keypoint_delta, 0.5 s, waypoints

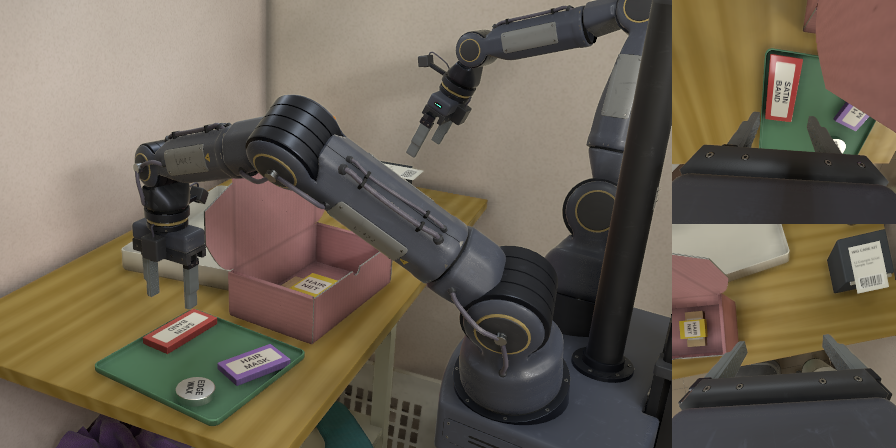R 202 423 1496, -35 91 21, 52 0 85, 110. L -245 574 1084, 1 100 0, 87 -1 -49, 68. Base. Camera 1504, 1 38 93, 100 -4 0

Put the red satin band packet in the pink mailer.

R500500500 L499509507496500497500499505 B500500500
